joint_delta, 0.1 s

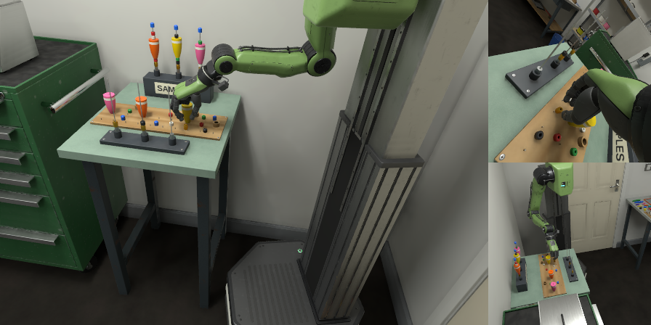R joints -19 15 114 -57 8, 389 -252 51, 4 -16 -99, 100 -2 4, 17, tips 15 31 124, 24 63 125, 6 63 125, -10 40 67. Torso joints 852. Base. Camera 360 676 548, -14 -80 -59, -99 13 7

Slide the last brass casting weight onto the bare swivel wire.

R506490446550487500t500500500i500499500m500501500r500500500 B500500500
